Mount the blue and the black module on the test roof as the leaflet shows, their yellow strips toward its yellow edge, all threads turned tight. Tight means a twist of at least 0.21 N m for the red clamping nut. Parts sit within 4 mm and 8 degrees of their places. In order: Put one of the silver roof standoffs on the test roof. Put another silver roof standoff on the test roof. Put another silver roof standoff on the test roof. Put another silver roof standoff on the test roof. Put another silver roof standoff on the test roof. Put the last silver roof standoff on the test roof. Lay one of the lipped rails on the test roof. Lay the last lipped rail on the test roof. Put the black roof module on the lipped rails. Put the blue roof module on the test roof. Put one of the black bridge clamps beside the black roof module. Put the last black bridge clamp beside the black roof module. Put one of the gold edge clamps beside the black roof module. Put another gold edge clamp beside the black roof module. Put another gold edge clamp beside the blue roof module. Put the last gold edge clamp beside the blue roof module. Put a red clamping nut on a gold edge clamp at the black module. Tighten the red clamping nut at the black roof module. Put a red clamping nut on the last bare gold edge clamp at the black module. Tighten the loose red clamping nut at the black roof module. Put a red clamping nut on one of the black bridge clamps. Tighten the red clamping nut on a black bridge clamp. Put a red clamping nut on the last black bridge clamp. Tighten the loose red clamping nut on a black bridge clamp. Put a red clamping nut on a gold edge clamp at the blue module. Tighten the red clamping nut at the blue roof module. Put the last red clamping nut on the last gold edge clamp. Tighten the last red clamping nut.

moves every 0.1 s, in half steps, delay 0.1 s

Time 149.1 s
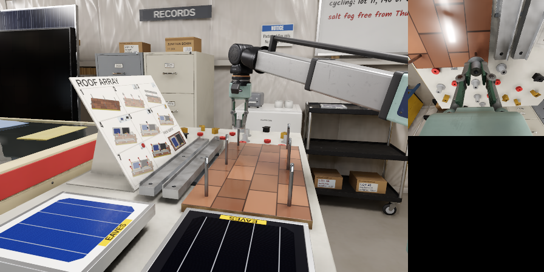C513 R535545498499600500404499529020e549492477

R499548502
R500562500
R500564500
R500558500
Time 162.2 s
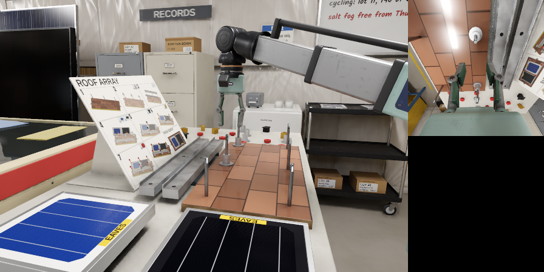C513 R523537459500600500404500529044e539487442

R541500629
R543500630
R543500630
R543502630
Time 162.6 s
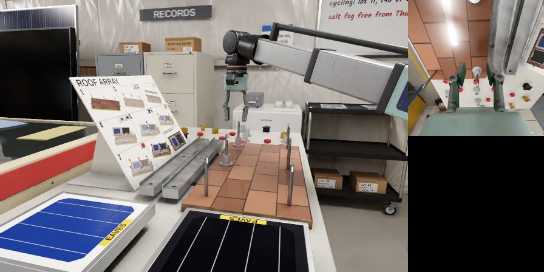C513 R530537481500600499404500529044e544486462

R541508629
R542518628
R541530625
R540546619
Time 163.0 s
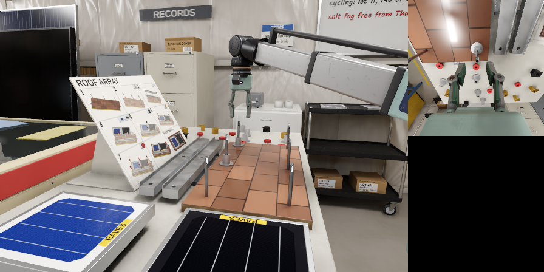C513 R537538502500600499404500529044e550487482

R538560614
R535572606
R530576594
R523564573
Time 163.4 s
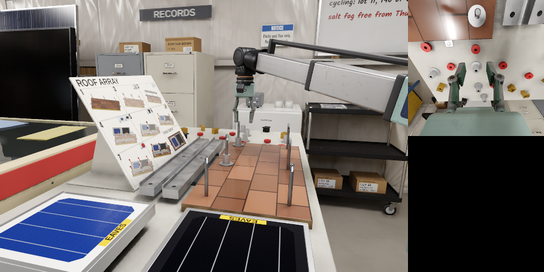C513 R543547522500600499404500529044e555494500

R516546548
R510526528
R506512514
hold
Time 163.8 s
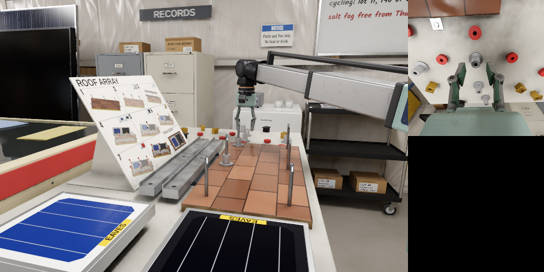C513 R547556532500600500404500529044e557502509

hold
R500502500
hold
hold
hold
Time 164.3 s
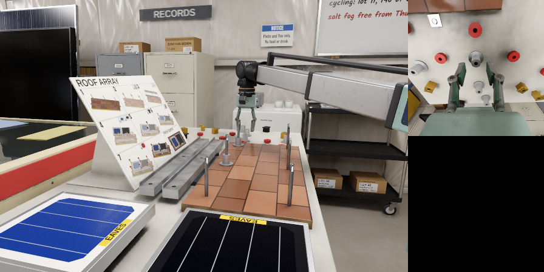C513 R547556532500600500404500529044e557503510

R500508500
R500516500
R500532500
R500540500
